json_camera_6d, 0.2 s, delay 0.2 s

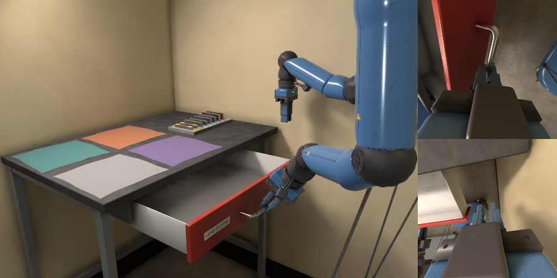R 305 -81 1396, 3 96 29, 62 -25 75, 18. L 173 201 1053, -43 69 59, 65 68 -33, 12. Base. Camera 1210, -3 -96 -29
{"right": {"position": [0.305, -0.081, 1.396], "rotation": [-0.785, -0.158, 0.599, 0.619, -0.247, 0.746], "gripper": 0.018}, "left": {"position": [0.173, 0.201, 1.053], "rotation": [0.626, -0.242, 0.741, 0.651, 0.685, -0.326], "gripper": 0.012}, "base": [0.000, 0.000, 0.000]}

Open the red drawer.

{"right": {"position": [0.305, -0.081, 1.396], "rotation": [-0.785, -0.158, 0.599, 0.619, -0.246, 0.746], "gripper": 0.018}, "left": {"position": [0.179, 0.203, 1.050], "rotation": [0.634, -0.241, 0.735, 0.650, 0.682, -0.337], "gripper": 0.000}, "base": [0.000, 0.000, 0.000]}
